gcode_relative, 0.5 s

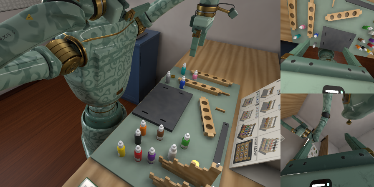R 322 -113 1290, 11 99 8, -85 5 52, 110. L 496 96 1096, 0 0 -100, 0 -100 0, 110. Base. Camera 617 -545 1347, -40 67 -63, 85 52 2

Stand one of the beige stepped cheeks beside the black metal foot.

T1 G91 G1 X107.5 Y-65.0 Z24.0 A53.4 B58.8 C16.7 S110.0
